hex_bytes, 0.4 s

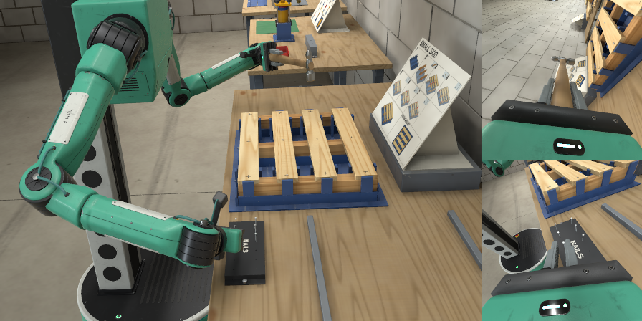R -68 687 1000, 25 46 85, 96 1 -28, 14. L 116 529 1903, 39 -14 -91, 6 99 -13, 32. Base. Camera 749, -3 45 89, 100 6 0

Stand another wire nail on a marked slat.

6EA81289B800800800DFC7F97FB7FF800800800FFF800800800
